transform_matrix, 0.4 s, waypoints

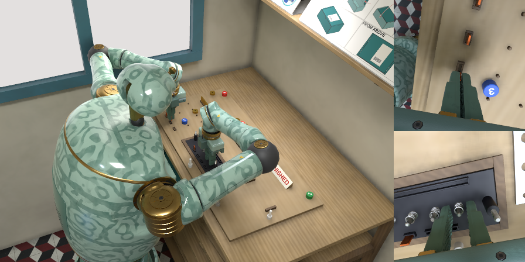R 412 88 36, 1 0 -100, 1 -100 0, 20. L 367 360 52, -1 0 -100, 100 1 -1, 2. Base. Camera -89 -834 1080, 33 68 -65, 91 -41 2
right matrix: 1.000 0.013 0.009 0.412 0.014 -1.000 -0.002 0.088 0.009 0.002 -1.000 0.036; gripper: 0.020
left matrix: -0.013 1.000 -0.008 0.367 1.000 0.013 -0.003 0.360 -0.003 -0.008 -1.000 0.052; gripper: 0.002
base: 0.000 0.000 0.000

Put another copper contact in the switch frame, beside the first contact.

right matrix: 1.000 0.013 0.009 0.406 0.013 -1.000 -0.002 0.065 0.009 0.002 -1.000 0.088
left matrix: -0.007 1.000 -0.013 0.378 1.000 0.007 -0.006 0.239 -0.006 -0.013 -1.000 0.081; gripper: 0.000
